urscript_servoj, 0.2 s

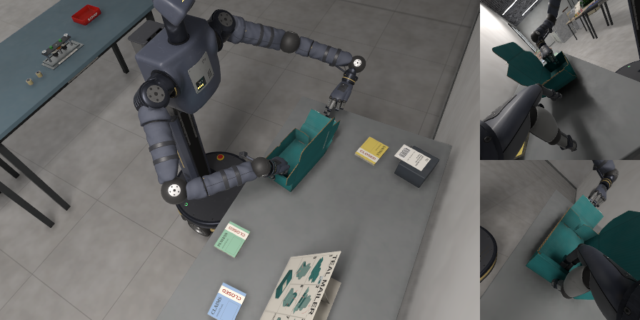R joints 48 41 -68 98 79 -55 -36, 478 -90 38, 2 -1 -100, 16 99 -1, 3, tips 14 32 124, 20 50 124, 5 49 123, -10 44 55, -22 41 51. L joints 52 40 -45 44 108 -94 -103, 554 320 67, -3 -25 -97, 12 96 -26, 92, tips 15 8 124, 24 -98 127, 6 -101 125, -10 -40 66, -21 -39 60. Torso joints 749. Base. Camera 837 -760 1255, -36 45 -82, 86 51 -10
servoj([0.8403, 0.7093, -1.1845, 1.7046, 1.3725, -0.9648, -0.6314]) # right
rq_move(247) # right
set_thumb([0.014, 0.032, 0.124]) # right
set_index([0.020, 0.050, 0.124]) # right
set_middle([0.005, 0.049, 0.123]) # right
set_ring([-0.010, 0.044, 0.055]) # right
set_little([-0.022, 0.041, 0.051]) # right
servoj([0.9142, 0.6959, -0.7838, 0.7726, 1.8861, -1.6461, -1.8031]) # left
rq_move(11) # left
set_thumb([0.015, 0.008, 0.124]) # left
set_index([0.024, -0.098, 0.127]) # left
set_middle([0.006, -0.101, 0.125]) # left
set_ring([-0.010, -0.040, 0.066]) # left
set_little([-0.021, -0.039, 0.060]) # left
set_torso([0.749])
set_base([0.000, 0.000, 0.0000])

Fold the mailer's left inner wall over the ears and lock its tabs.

servoj([0.8213, 0.7014, -1.1901, 1.6716, 1.3865, -0.9508, -0.6590]) # right
rq_move(255) # right
set_thumb([0.019, 0.067, 0.108]) # right
set_index([0.020, 0.037, 0.117]) # right
set_middle([0.005, 0.039, 0.116]) # right
set_ring([-0.010, 0.044, 0.056]) # right
servoj([0.8913, 0.7134, -0.7702, 0.9025, 1.8934, -1.6140, -1.7016]) # left
rq_move(34) # left
set_thumb([0.015, 0.003, 0.125]) # left
set_index([0.024, -0.100, 0.126]) # left
set_middle([0.006, -0.096, 0.125]) # left
set_little([-0.021, -0.039, 0.059]) # left
set_torso([0.748])
